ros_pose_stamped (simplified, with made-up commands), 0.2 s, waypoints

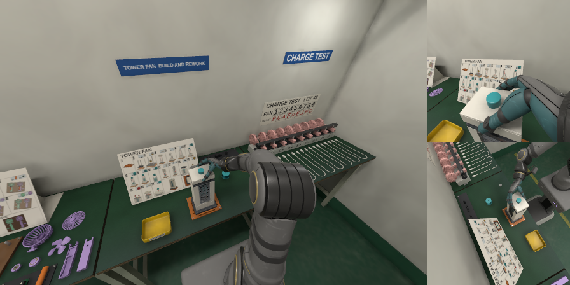R 454 21 268, 0 77 -64, 100 0 0, 70, tips 13 -3 105, 20 79 106, 5 79 105. Base. Camera 21 127 776, 75 -29 -60, -36 -93 0
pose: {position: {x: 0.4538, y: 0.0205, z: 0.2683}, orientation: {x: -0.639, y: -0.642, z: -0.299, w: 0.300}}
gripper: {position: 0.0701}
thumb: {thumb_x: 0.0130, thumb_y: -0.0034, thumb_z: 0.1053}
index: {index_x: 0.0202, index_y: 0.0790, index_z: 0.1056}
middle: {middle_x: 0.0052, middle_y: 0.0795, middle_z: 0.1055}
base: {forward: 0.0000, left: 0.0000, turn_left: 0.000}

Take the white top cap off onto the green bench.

pose: {position: {x: 0.4486, y: 0.0162, z: 0.2880}, orientation: {x: -0.641, y: -0.640, z: -0.299, w: 0.300}}
gripper: {position: 0.0551}
thumb: {thumb_x: 0.0128, thumb_y: 0.0223, thumb_z: 0.1066}
index: {index_x: 0.0190, index_y: 0.0624, index_z: 0.1052}
middle: {middle_x: 0.0055, middle_y: 0.0636, middle_z: 0.1032}
base: {forward: 0.0003, left: 0.0001, turn_left: 0.000}
